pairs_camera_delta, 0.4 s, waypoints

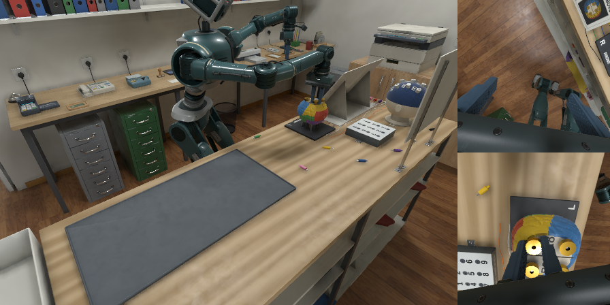R 404 -240 1199, 2 84 55, -83 -30 48, 22. L 323 -552 1457, 2 83 56, -13 55 -82, 110. Base. Camera 642, -2 -83 -56

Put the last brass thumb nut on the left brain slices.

R: position x=+0 y=+0 z=+2 rotation rx=+0.4 ry=+9.3 rz=+5.9 grip=-22 | L: position x=+0 y=+0 z=+0 | base forward=+0 left=+0 turn_left=+0.0
